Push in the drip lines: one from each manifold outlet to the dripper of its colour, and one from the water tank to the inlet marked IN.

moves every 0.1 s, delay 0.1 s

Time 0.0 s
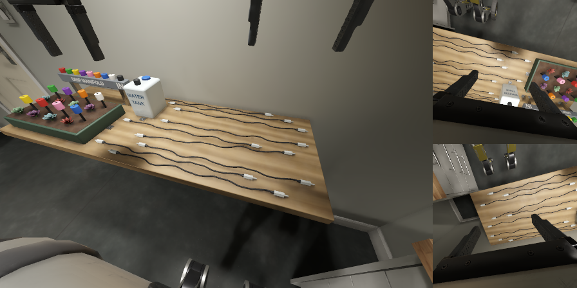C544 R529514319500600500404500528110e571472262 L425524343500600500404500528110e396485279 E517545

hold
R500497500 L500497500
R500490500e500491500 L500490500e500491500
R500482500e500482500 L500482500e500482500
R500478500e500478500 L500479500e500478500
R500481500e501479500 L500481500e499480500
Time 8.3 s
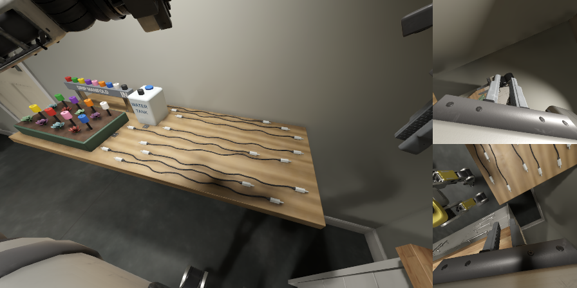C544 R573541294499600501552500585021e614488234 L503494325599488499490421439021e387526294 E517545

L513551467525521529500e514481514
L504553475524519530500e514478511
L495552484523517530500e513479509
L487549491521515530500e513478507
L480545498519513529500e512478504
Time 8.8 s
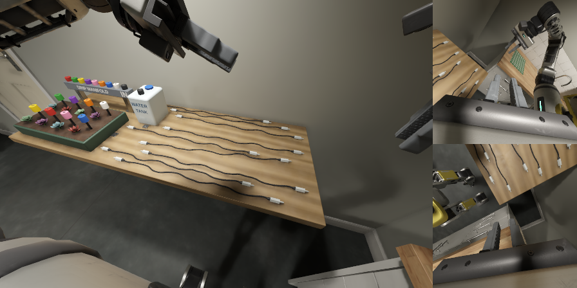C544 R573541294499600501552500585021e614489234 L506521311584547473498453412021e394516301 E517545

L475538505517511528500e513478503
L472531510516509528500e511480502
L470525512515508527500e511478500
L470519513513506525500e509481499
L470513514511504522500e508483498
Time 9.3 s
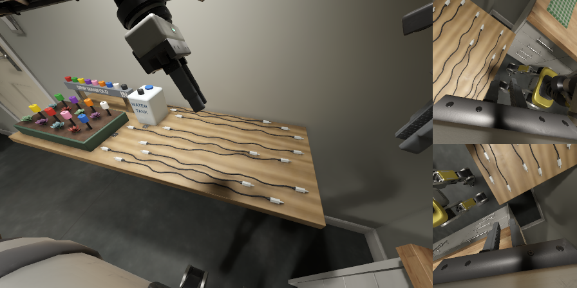C544 R573541294499600501552500585021e614488234 L490539316539590483497483402021e401503302 E517545

L471509514510503520500e507485497
L473505513509502518500e507486497
L477501511507501516500e506488497
L481499509506501513500e505490498
L484499508505500510500e504492498
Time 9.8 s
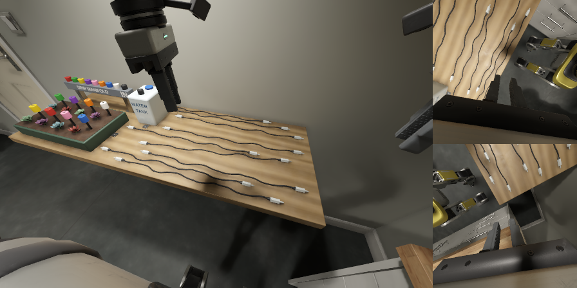C544 R573541294499600501552500585021e614488234 L476542323509600496497497400021e404496300 E517545

L488499506504500508500
L493499503502500505500
L497499501
hold
L500500500
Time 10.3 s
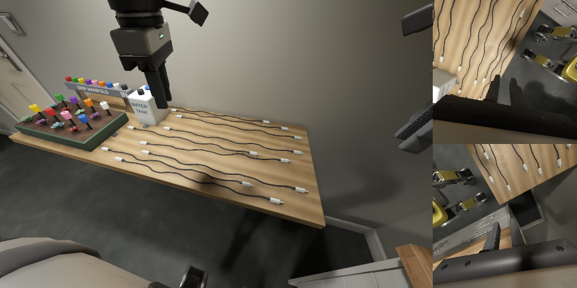C544 R573541294499600501552500585021e614488234 L473541324501600500497500400021e405495300 E517545

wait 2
E490497
E467491
E443484
E433481
E447485
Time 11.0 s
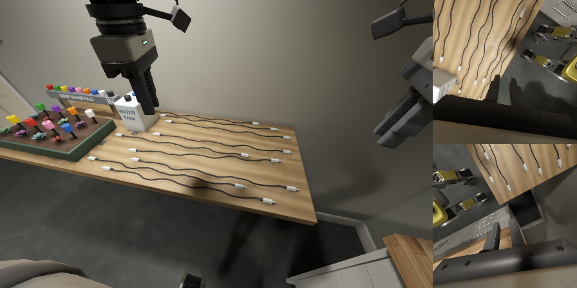C542 R564542304499600501539500592021e612489250 L460542319501600500512500401021e396496285 E508542

hold
hold
hold
hold
hold
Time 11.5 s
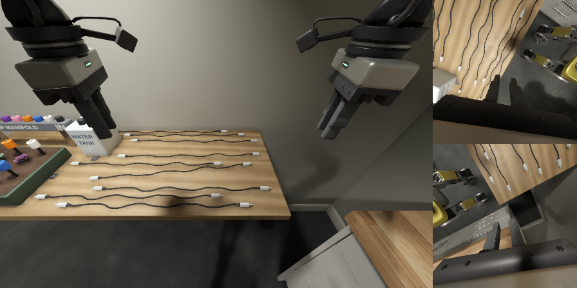C540 R553543312499600501525500597021e609490266 L448543312501600500526500403021e390496269 E500540

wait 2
B500500503
B500500509
B500500516
B500500525
B500500533
L499500500 B500500540
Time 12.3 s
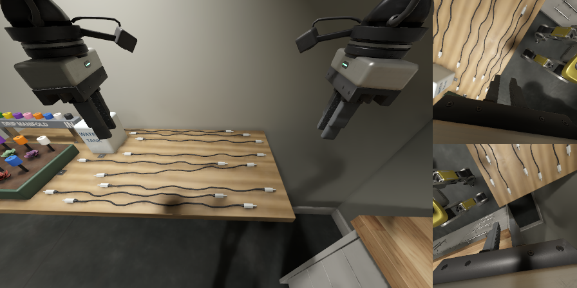C540 R552543312499600501525500597021e608490266 L448543312501600500526500403021e390496269 E500540

R499500500 B500500547
B500500554
B500500560
B500500565
B500500570
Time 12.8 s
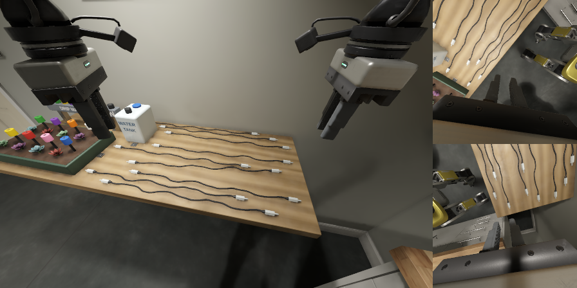C540 R552543312499600500525500597021e607490268 L448543312501600500526500403021e388496266 E500540

L499500499 B500500575
R499500501 B500500578
B500500581
B500500583
B500500584
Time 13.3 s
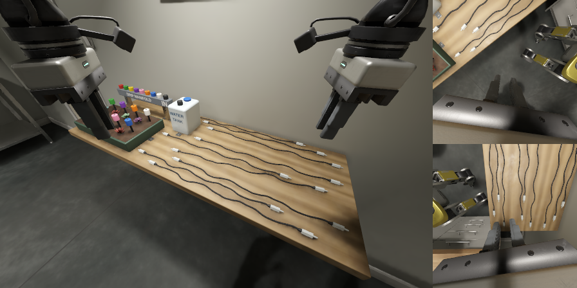C540 R552543312499600500525500597021e607490269 L447543311501600500526500403021e388497265 E500540

B500500584
B500500584
B500500583
B500500581
B500500578
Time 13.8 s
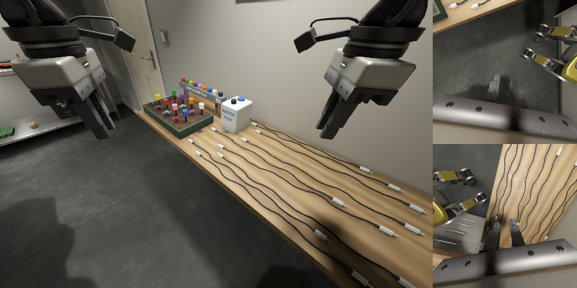C540 R552543312499600500525500597021e607490269 L447543311501600500526500403021e388497265 E500540

B500500574
B500500570
B500500566
R501500499 B500500560
B500500554
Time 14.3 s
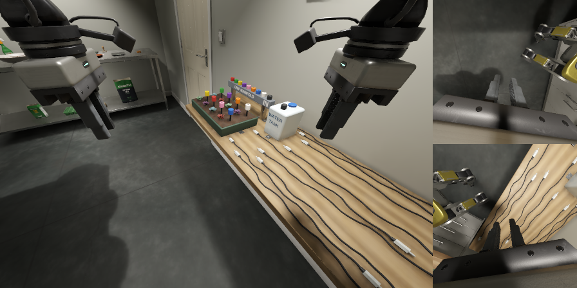C540 R552543312499600500525500597021e607490268 L447543311501600500526500403021e388497266 E500540

L501500500 B500500547
B500500540
B500500533
L501500501 B500500526
B500500517
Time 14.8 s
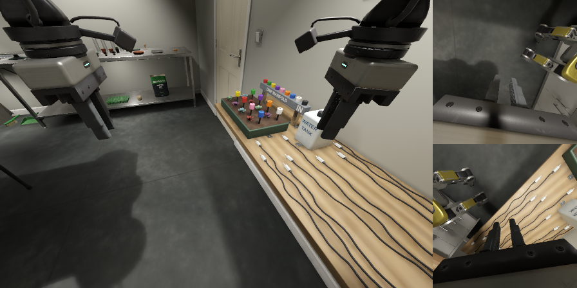C540 R552543312499600500525500597021e608490267 L448543311501600500526500403021e389496268 E500540

R501500500 B500500509
B502500503
B509500500
B518500499
B528500500
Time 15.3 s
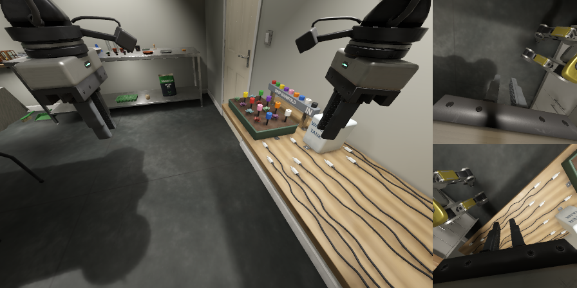C540 R553543312499600501525499597021e609490267 L448543312501600501526500403021e390496271 E500540

B537500500
B546500500
B553500500
B559500500
B563500500
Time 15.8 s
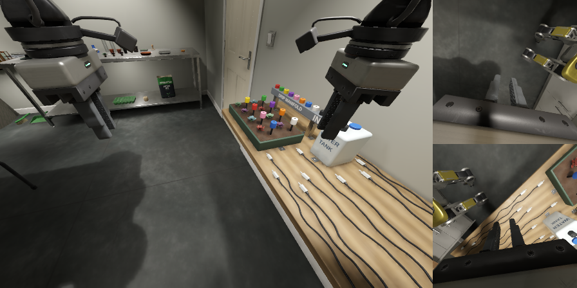C540 R553543312499600501525500597021e609490269 L448543312501600500526500403021e390496272 E500540

B567500500
B569500500
B570500500
B569500500
B567500500
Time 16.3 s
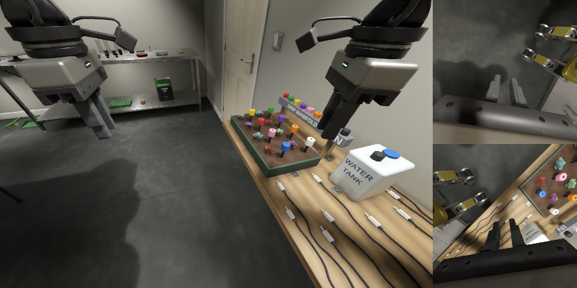C540 R553543312499600500525500597021e609490269 L448543312501600500526500403021e390496272 E500540

B564500499
B560500499
B554500500
B546500500
B538500500
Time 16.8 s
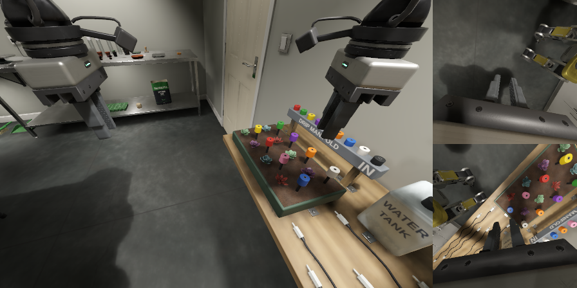C540 R553543312499600500525500597021e609490268 L448543312501600500526500403021e390496271 E500540

B530500500
B521500500
B511500500
R500499498500500500500 B503500496
B499500484
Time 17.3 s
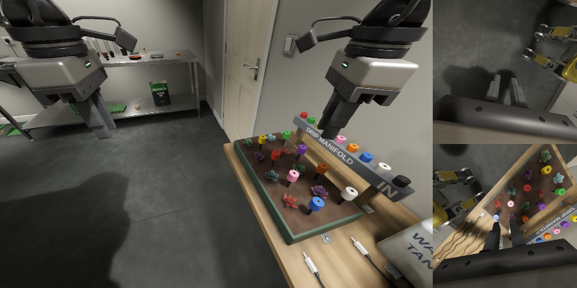C540 R553543312499600500525500597021e609490265 L448543312501600500526500403021e390496269 E500540

B499500466
R502500500 L502500501 B500500450
B501500439
B501500434
B500500434
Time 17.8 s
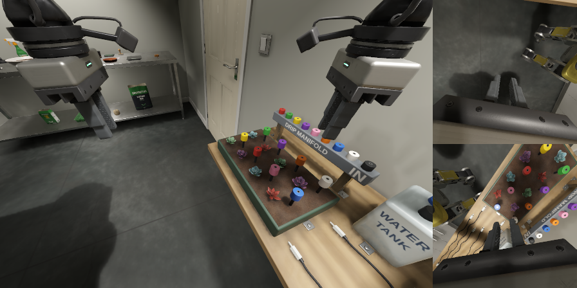C540 R553543312499600500525500597021e609490265 L448543312501600500526500403021e390496269 E500540

B500500440
B500500452
B500500468
B500500486
R498500500 L498500499
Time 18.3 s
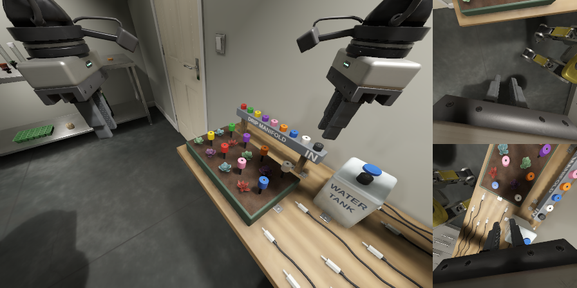C540 R553543312499600500525500597021e609490265 L448543312501600500526500403021e390496269 E500540

hold
hold
hold
hold
B500500497
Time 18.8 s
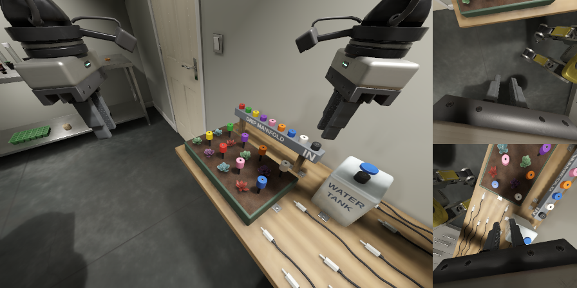C540 R552543312499600500525500597021e609490266 L448543312501600500526500403021e389496269 E500540

B500500490
B500500481
B500500473
B500500466
B500500459
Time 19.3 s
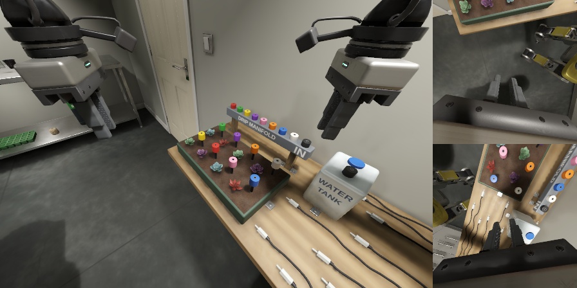C540 R552543312499600500525500597021e609490266 L448543312501600500526500403021e390496269 E500540

R501500499 L501500500 B500500452
B500500445
B500500439
B500500434
B500500430
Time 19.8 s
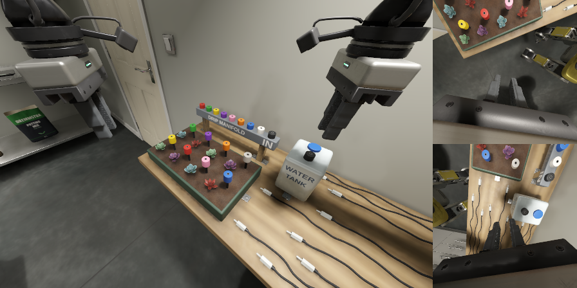C540 R553543311499600500525500597021e609490265 L448543312501600500526500403021e390496269 E500540

B500500426
L501500501 B500500422
B500500419
R501500500 B500500417
B500500416
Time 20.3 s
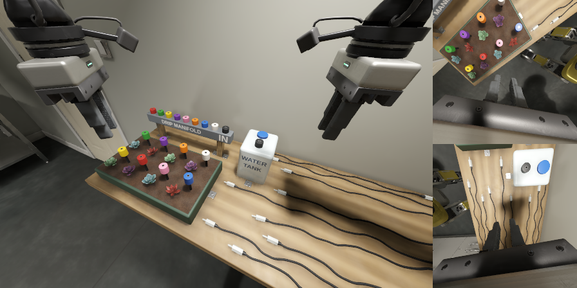C540 R553543311499600500525500597021e609490265 L448543312501600500526500403021e390496269 E500540

B500500415
B500500416
B500500417
B500500419
B500500422
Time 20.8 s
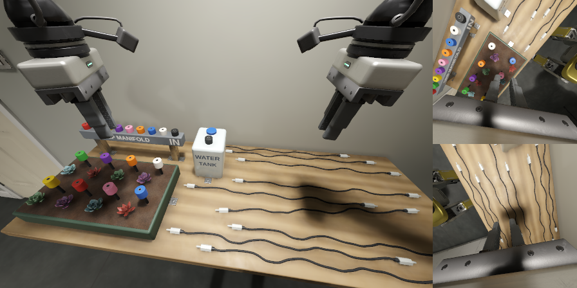C540 R553543311499600500525500597021e608490269 L448543312501600500526500403021e389496266 E500540

B500500425
B500500429
B500500434
R499500500 L499500499 B500500440
B500500445
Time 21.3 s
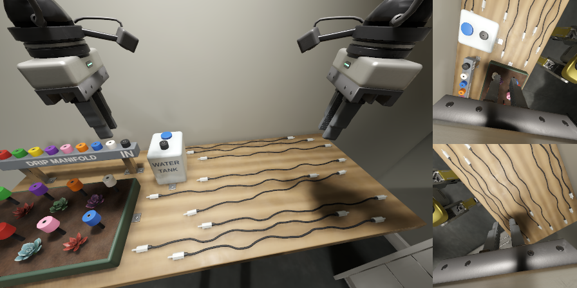C540 R553543311499600500525500597021e609490265 L448543312501600500526500403021e390496269 E500540

B500500452
B500500459
B500500466
B500500473
B500500481
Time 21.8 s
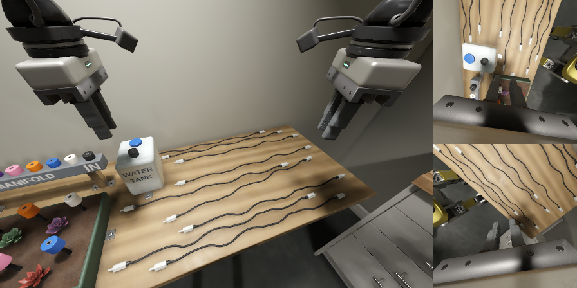C540 R553543312499600500525500597021e609490265 L448543312501600500526500403021e390496269 E500540

R499500501 L499500500 B500500489
hold
hold
hold
hold
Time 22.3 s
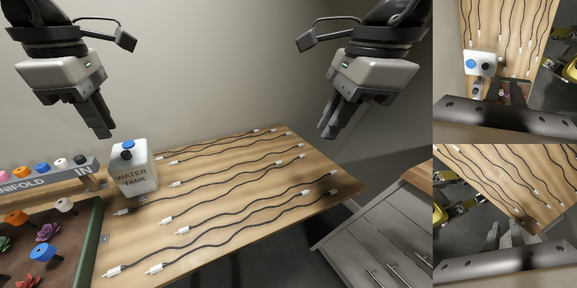C540 R552543312499600500525500597021e609490266 L448543312501600500526500403021e390496269 E500540

R504504501500499498500 L501504497500500502500
R508509501500497496500 L503509492499500504500
R515517502500494493500 L507517486497499507500
R522525504500491489500e506514508 L510524480496498510500
R528530505501489486500 L511530476496498513500
